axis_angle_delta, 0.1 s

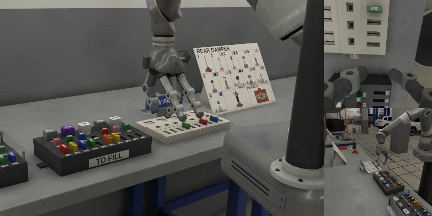R 567 134 968, -3 0 -100, -95 -31 3, 35, tips 0 -30 176, 30 125 157, 0 28 178, -30 124 157. Camera -499 547 1317, 89 -35 -29, -35 -94 4

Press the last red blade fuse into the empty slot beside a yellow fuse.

position: 1.8 -4.7 0.0; rotation: -0.14 -0.99 -0.08 0.5; thumb: 0.0 0.1 -0.1; index: 0.0 0.1 0.0; middle: 0.0 -0.1 0.0; ring: 0.0 -0.1 0.1
